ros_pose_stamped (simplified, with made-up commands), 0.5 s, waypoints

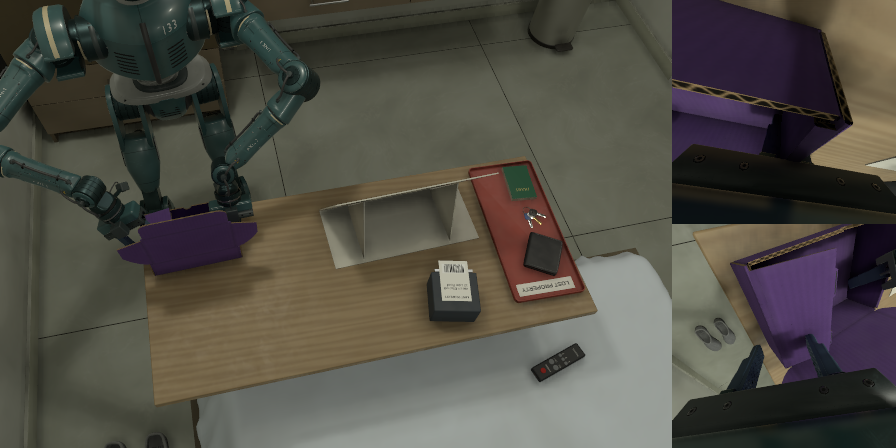R 512 -136 885, 34 40 -85, 6 89 44, 59. L 532 93 820, 49 -3 -87, 6 100 0, 9. Base. Camera 1357 48 2283, -47 19 -86, 31 95 4
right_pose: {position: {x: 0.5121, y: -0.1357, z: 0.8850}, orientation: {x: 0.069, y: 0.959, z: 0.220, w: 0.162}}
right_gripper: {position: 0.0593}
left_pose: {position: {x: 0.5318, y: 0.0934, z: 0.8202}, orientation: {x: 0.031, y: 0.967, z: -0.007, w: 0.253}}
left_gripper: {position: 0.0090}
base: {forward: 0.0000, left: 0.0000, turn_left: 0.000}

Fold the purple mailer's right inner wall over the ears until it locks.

right_pose: {position: {x: 0.5154, y: -0.1257, z: 0.8610}, orientation: {x: 0.067, y: 0.968, z: 0.134, w: 0.202}}
right_gripper: {position: 0.0523}
left_pose: {position: {x: 0.5322, y: 0.0920, z: 0.8180}, orientation: {x: 0.038, y: 0.963, z: -0.011, w: 0.267}}
left_gripper: {position: 0.0000}
base: {forward: -0.0002, left: -0.0002, turn_left: 0.000}
